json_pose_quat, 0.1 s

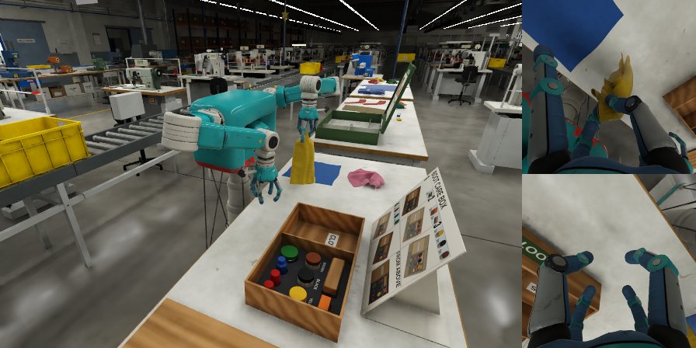R 304 -299 121, 1 0 -100, -2 100 0, 58, tips 0 -35 123, 36 0 123, 0 36 123, -36 0 123. L 336 49 257, 0 0 -100, 100 5 0, 1, tips 0 3 122, 85 0 118, 0 -12 123, -75 0 122. Base. Camera 676 -1057 616, -41 80 -43, 89 46 -1
{"right": {"position": [0.304, -0.299, 0.121], "rotation": [0.003, -0.011, 1.000, 0.002], "gripper": 0.058, "thumb": [0.000, -0.035, 0.123], "index": [0.036, 0.000, 0.123], "middle": [0.000, 0.036, 0.123], "ring": [-0.036, 0.000, 0.123]}, "left": {"position": [0.336, 0.049, 0.257], "rotation": [0.000, -0.688, -0.726, -0.003], "gripper": 0.001, "thumb": [0.000, 0.003, 0.122], "index": [0.085, 0.000, 0.118], "middle": [0.000, -0.012, 0.123], "ring": [-0.075, 0.000, 0.122]}, "base": [0.000, 0.000, 0.000]}

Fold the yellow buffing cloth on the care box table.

{"right": {"index": [0.036, 0.000, 0.124], "middle": [0.000, 0.036, 0.124]}, "left": {"position": [0.336, 0.049, 0.256], "gripper": 0.000, "thumb": [0.000, -0.012, 0.112], "index": [0.086, 0.000, 0.117], "middle": [0.000, 0.010, 0.108]}}
